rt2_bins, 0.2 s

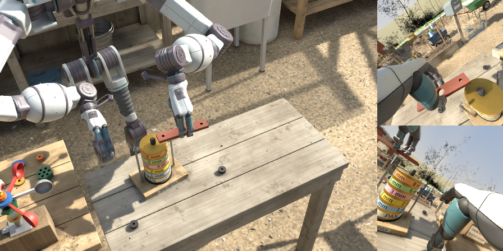R 503 -193 933, 59 -13 -79, 77 -18 61, 119, tips 21 -14 151, 33 130 154, 9 130 155. L 677 48 1053, 4 -1 -100, -98 19 -4, 32, tips 21 -31 153, 33 -84 155, 8 -84 155. Base. Camera 1568 -449 2088, -61 36 -71, 55 83 -5

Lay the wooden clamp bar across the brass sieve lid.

0 128 128 128 128 128 128 0 128 128 128 128 128 128 128 128 128 109 96 132 128 129 145 218 128 130 128 128 127 127 128 128 128 128 128 128
